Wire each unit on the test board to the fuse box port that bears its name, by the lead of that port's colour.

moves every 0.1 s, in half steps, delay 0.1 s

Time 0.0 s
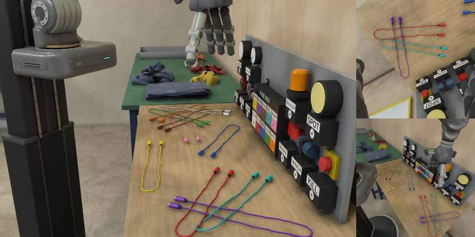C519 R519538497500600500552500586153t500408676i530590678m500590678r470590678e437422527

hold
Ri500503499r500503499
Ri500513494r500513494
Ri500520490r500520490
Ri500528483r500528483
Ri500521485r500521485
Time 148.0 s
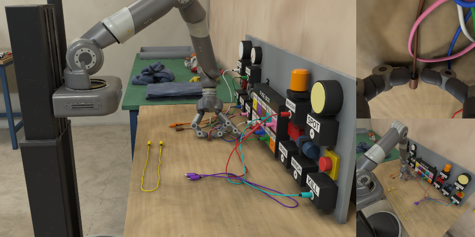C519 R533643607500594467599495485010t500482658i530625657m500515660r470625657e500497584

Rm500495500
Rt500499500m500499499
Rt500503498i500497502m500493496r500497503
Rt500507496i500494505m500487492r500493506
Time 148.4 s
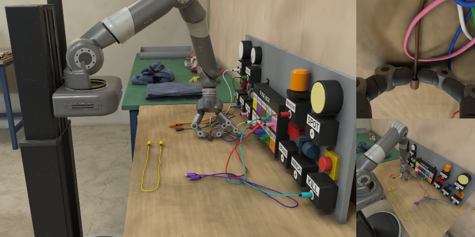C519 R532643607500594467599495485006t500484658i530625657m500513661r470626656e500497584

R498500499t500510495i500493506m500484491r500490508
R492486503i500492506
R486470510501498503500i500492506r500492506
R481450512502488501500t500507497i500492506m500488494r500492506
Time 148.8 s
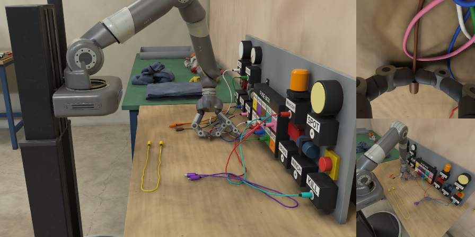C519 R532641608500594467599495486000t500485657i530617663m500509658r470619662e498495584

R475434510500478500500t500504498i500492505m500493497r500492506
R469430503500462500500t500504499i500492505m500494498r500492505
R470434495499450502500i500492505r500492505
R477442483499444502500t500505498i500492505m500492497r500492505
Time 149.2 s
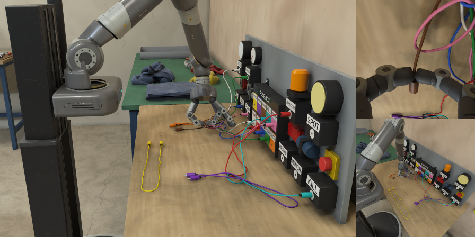C519 R526628609508595468599494508001t500485658i530607670m500509659r470609669e488481581

R484448479500440500500t500506497i500492505m500490495r500492505
R498450476500440500500t500507496i500493504m500489494r500492505e452450458
R512452475500440500500t500509496m500487493r500494503
R524454471500440500500t500510495m500486492
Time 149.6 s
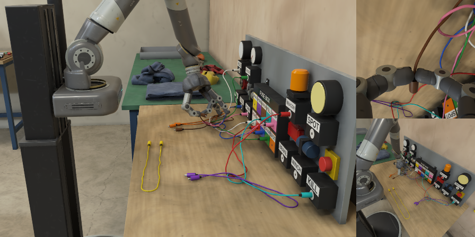C519 R524616605521594475585494552000t500485658i530598675m500509660r470600674e476469572

R530454471500440500500t500510494m500484490
R536454473500442500500t500510494i500499500r500498501
R539458470500444500500r500497501
R544478468500442500500i500499500
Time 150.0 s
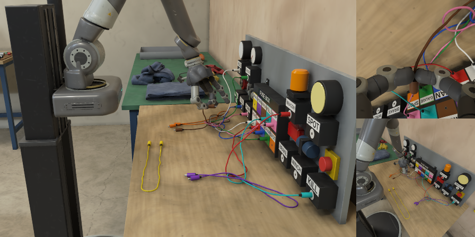C519 R532606599530594487554494584000t500486658i530596676m500509660r470596676e467463562

R549502467500440500500i500498501
R552520468499442502500
R556530470500444500500
R557534472502448501500e551542427
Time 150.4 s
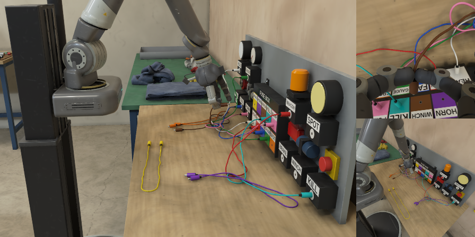C519 R543607593532595501512495599000t500486658i530595677m500509660r470594676e472466551

R559532473500454500500e553550422
R561528480501468498500
R558522488501482498500
R548516497500492500500
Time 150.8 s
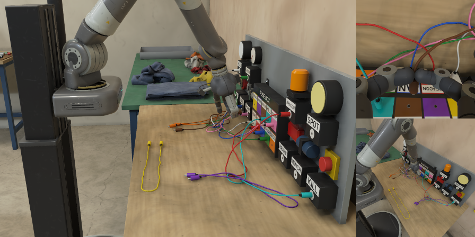C519 R556614588530595511483494598000t500486658i530594677m500509660r470594676e483477537

R535510498t500509495m500486492
R517506500501500498500t500506497i500499500m500491495r500499500
R504502500t500505497m500493496
hold
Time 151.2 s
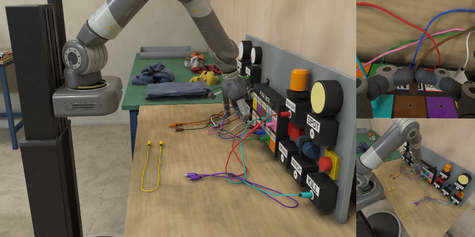C519 R562616588530595512481494598000t500486658i530594677m500509660r470593677e486481536

R500498500i500501500m500492496r500501500
hold
R507498503499500502500
R516496504499502502500
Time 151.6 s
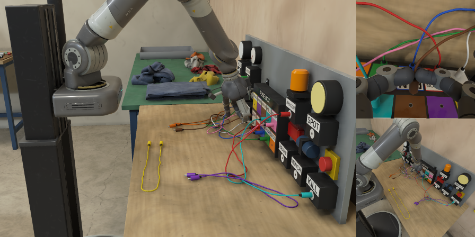C519 R562616588530595512481494598000t500486658i530594677m500509660r470594676e486480536

R525496501499504504500
R529496502499504504500
R531498503
R527498502500502500500
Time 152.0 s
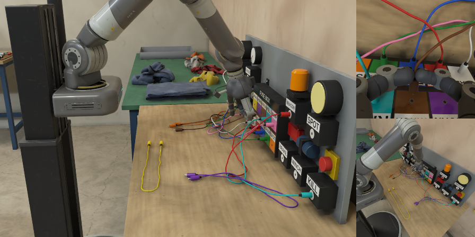C519 R568615588528595510483494598000t500486658i530594677m500509660r470594677e490484536

R521498501
R516498502
R518492504
R516488508
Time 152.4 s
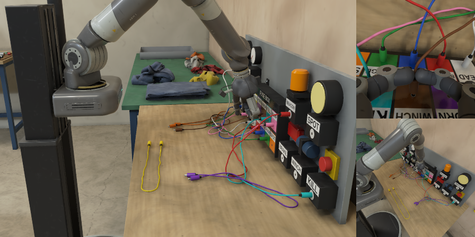C519 R572615589528595510484494599000t500486658i530594677m500509660r470594677e492486536

R518488509m500491495
R522492508t500507496i500500499m500489494
R525496507t500508495m500488493
R526496505t500509495m500486493
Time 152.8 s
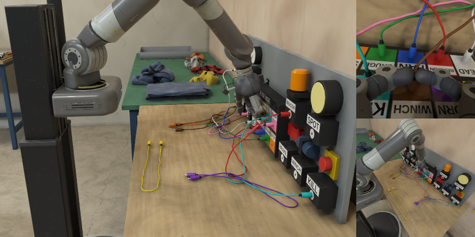C519 R574613590527596510485494599001t500485658i530594677m500509660r470594677e493487537

R528496504t500510494m500485491
Rt500511494m500484491
R518494504
R509494504
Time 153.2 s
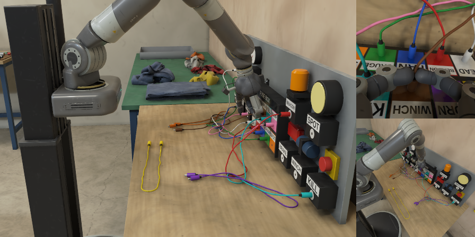C519 R574613590527596510485494599001t500485658i530594676m500509660r470594677e493487537

R501496503m500484490
R495496502
R495496502
hold
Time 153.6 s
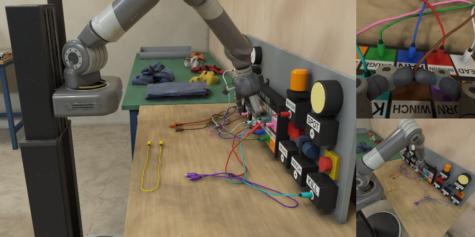C519 R574613590528595510484494599000t500485659i530594676m500509660r470594677e492486537

hold
R495498502t500510494i500503499m500486492r500503498
R493496502t500504496i500515493m500496496r500515492
R493494502t500497498i500519490m500506499r500522488
R491488501t500494499i500521487m500510500r500521487
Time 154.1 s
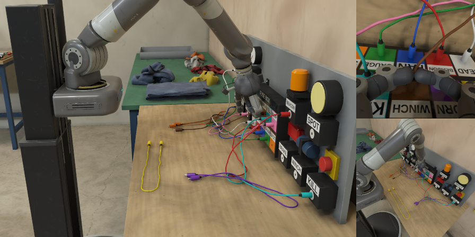C519 R574613590528595510484494599002t500484659i530604672m500509660r470603672e491486537

R489474500t500494499i500515489m500510501r500515489
R485462499t500496500i500511491m500506501r500506495
R468452501500502500500r500505496e462468492
R450444502499508502500i500505496r500505496
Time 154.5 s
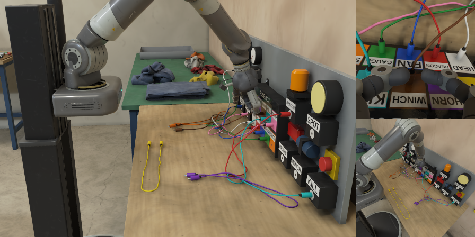C519 R571607590529595510484494599017t500479658i530621661m500519660r470620662e486480536

R435448508501524503500i500504496r500505496
R428458516500540504500i500502498
R426470521499550508500i500501499
R428480522500554513500
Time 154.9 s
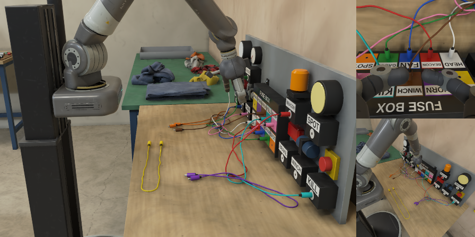C519 R558597592529596506501493600017t500479657i530624657m500519660r470624658e476471541

R430488521503554514500t500501500
R432492521505554515500
R431496523506554513500
R433500524505556510500
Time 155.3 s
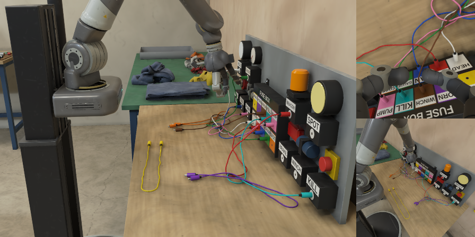C519 R541593597519598497547494588017t500479657i530625657m500519660r470625657e466463552

R435504525503556508500
R439506526502558505500e486490527
R451508527499560502500e496496526
R466510528499564502500
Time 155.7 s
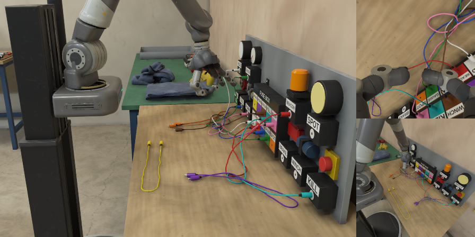C519 R528594602513599493577494564016t500479657i530625657m500519660r470625657e463461557

R479514533500566500500
R485516533500566500500
R488518532500566500500
R488520532500566500500
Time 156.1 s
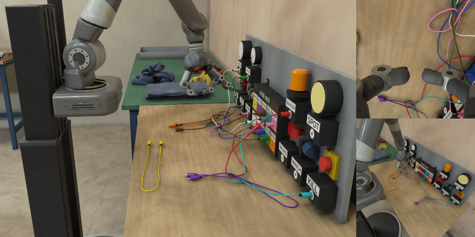C519 R522598609507599487599495513016t500479657i530625657m500519660r470625657e467463566

R486522531500566500500
R484524532500566500500
R484524532500566500500
R482526532497564501500
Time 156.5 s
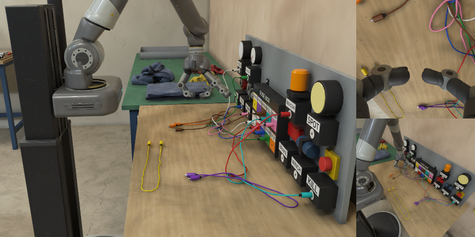C519 R519602615500599485595495469016t500479657i530625657m500519660r470625657e472466571

R480530531494564504500e535528526
R478532530492564510500e541534528
R479534528491562512500e540536530
R477536528491560514500
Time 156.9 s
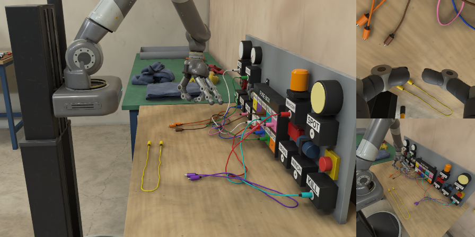C519 R514609623486597483564495423016t500479657i530625657m500519660r470625657e481474579

R475540527493558512500
R476542525496554511500
R480542520499544508500
R483540517501532503500
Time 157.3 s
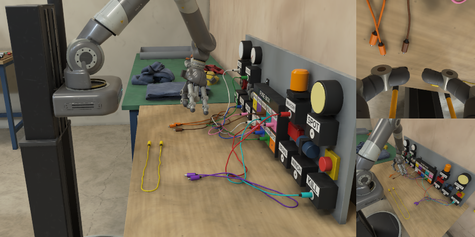C519 R508618629470595487526495404016t500479657i530625657m500519660r470625657e488482584

R488538510502518501500
R493532506
R497520501
hold
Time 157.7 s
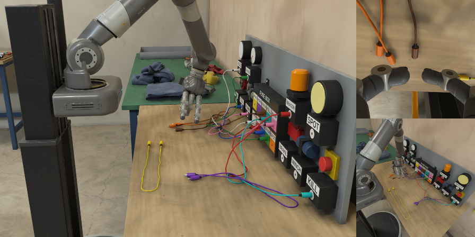C519 R505626631468594491515495401016t500479657i530625657m500519660r470625657e491485585

hold
R500498500
R500502500
R499516497
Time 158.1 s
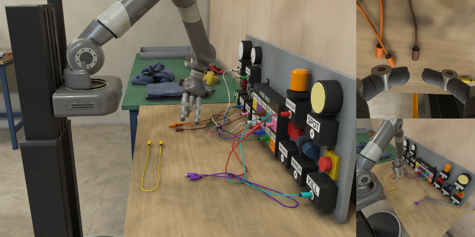C519 R505626631468594491515496401016t500479657i530625657m500519660r470625657e491485585

R497532492498500499500
R498548493e521530508
R498556495e527536508
R499554497
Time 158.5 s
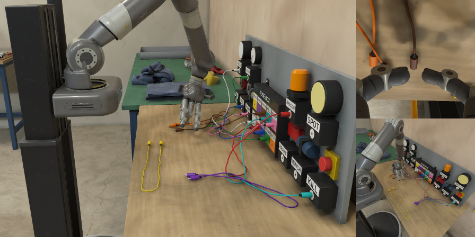C519 R505636630468594490515495401016t500479657i530625657m500519660r470625657e495491587

R498544499
R498530499
R500518500
R500510500
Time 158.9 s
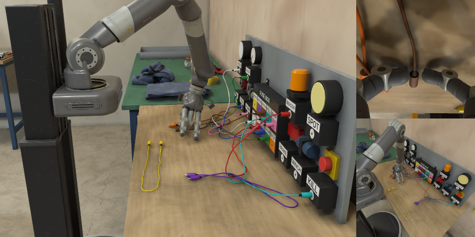C519 R505643630468594490515495401016t500479657i530625657m500519660r470625657e498496589

hold
R501502498
Rt500499502
Rt500502502m500496500
Rt500503501m500495500
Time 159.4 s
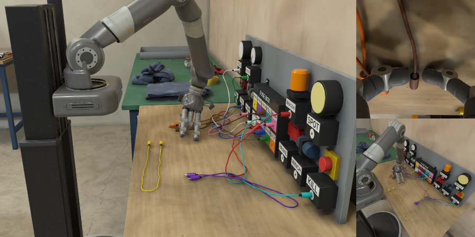C519 R505643630469595491515495401015t500480657i530625657m500518660r470625657e498496589

Rt500504501m500495500
Rm500495500
Rt500503501m500495500
Rt500498501m500499500
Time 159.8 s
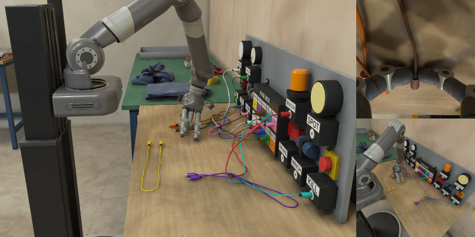C519 R505643630469595491515495401007t500484657i530625657m500513661r470625657e498496589

Rt500502498i500497503m500494496r500497503
Rt500506496i500493506m500488492r500493506
R501500498t500509495i500493506m500485490r500493506
R501484496i500492506m500485491r500492506
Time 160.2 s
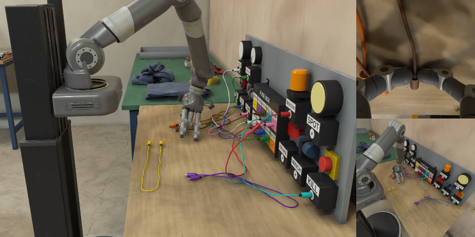C519 R505643629469595490515495401001t500485656i530622659m500509658r470619662e498496589

R501464492500504500500t500508496i500492506m500487493r500492506
R504444478500512500500t500507497i500492506m500490495r500492506
R509430465500522500500t500504499i500492505m500494498r500492505
R512428451500536496500i500492505r500492505
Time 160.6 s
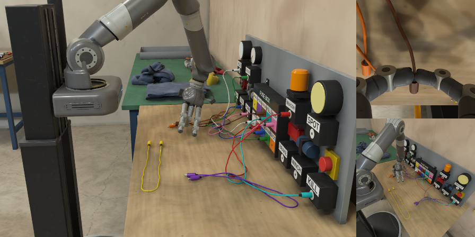C519 R506632625469595493506495400001t500485657i530612667m500509658r470610669e493487583

R514434439498544493500t500505498i500492505m500492496r500492505e455436438
R515440431499548491500t500507497i500492505m500490495r500492504
R518446430497548490500t500508496i500492505m500489494
R520454429493548489500t500509496i500493504m500487493r500496502
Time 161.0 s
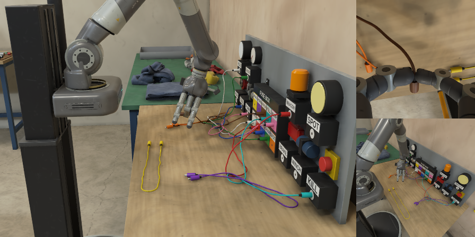C519 R510619611475597502470495405000t500486657i530602673m500509659r470600674e481473571

R519460428493550489500t500509495m500485492r500495502
R520470424493552491500t500509495
R523482421494552493500
R523490421496552499500t500510495i500499500
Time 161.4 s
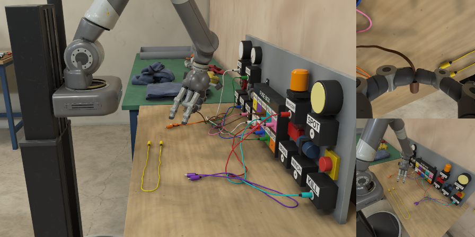C519 R514612595484598506435494424000t500486657i530598675m500509659r470595676e471466565

R523494421497554501500
R526494420497554501500e495496468
R526494420497552501500i500498501m500485491
R526496420497552501500
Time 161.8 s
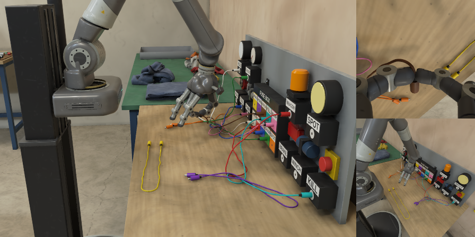C519 R520611577486598511410492456000t500486657i530596676m500509659r470595676e470465559

R526496420498554499500
R526496420498554499500
R528494419500552500500
R530496420500552500500
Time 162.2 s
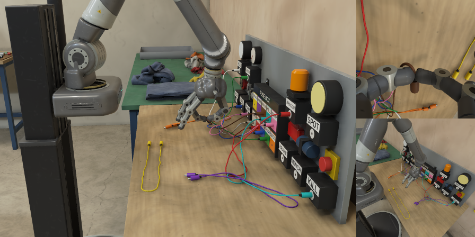C519 R525610562491599514401492491000t500486657i530595677m500509659r470595676e470465555

R530496421499554502500
R530498421499554502500e511508472
R532502422500552500500e515512471
R532516422501552498500e526520486
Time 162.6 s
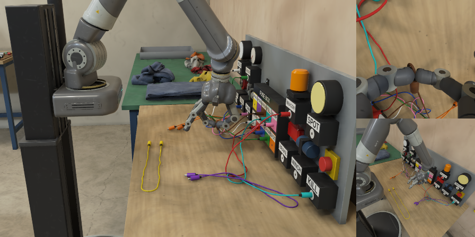C519 R532609545496598518406491532000t500486658i530595677m500509659r470595676e472466549

R533528425503550499500e540528500
R535534425504550495500e547534501
R536538426507550494500e546538492
R535538425507550492500e543540478
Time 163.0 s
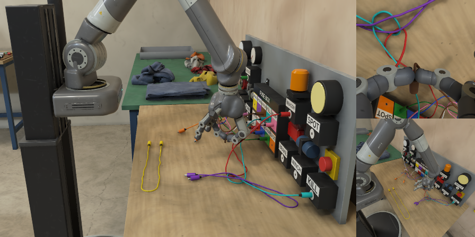C519 R540616528505598521425490565000t500486658i530595677m500509659r470595676e480472548

R538538427508550490500e535538464
R542540428507548488500e534540466
R544540429504548489500e537544475
R550540435504546491500e537546480
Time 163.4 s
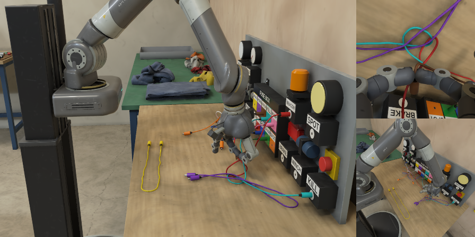C519 R549624512519596522453489588000t500486658i530595677m500509659r470595676e489481542

R554538441501542492500e543552495
R554536452500530496500e542554501
R554532465499518497500e540554507
R546524479499508497500e536548513
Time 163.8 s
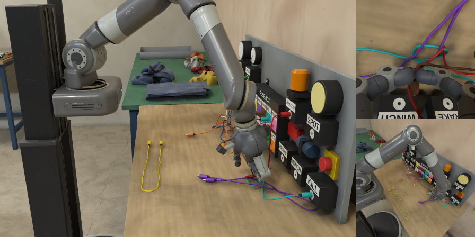C519 R562633499528595517479489597000t500487658i530595677m500509659r470595676e500496540

R535518492e524534511
R518510498t500508495m500486493r500499500
Rt500507496i500499500m500488494
Rt500508496m500487493
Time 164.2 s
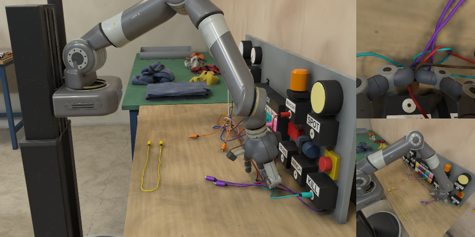C519 R567636498529594516480489597000t500486658i530594677m500509659r470594676e504501542

R500500500t500509495m500485492
Rt500510494i500501500m500484491
hold
R502498501
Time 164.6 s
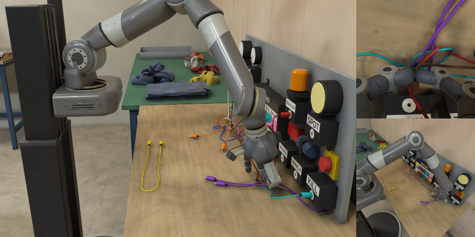C519 R567636498529594516480490597000t500487658i530595677m500509659r470594676e503500542

R507496503
R516496504500502500500t500508495m500486492
R518498504t500507496m500488494e511512515
R520498503t500504498i500499500m500493497r500499501e514518518
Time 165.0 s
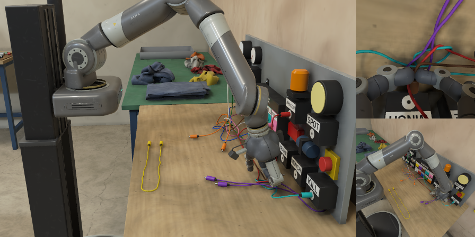C519 R570635499529594516481489598000t500486658i530595677m500509660r470594676e505501544

R523498502r500500501e513520516
R520500499t500505497m500492496e511518511
R517502496
R513502494
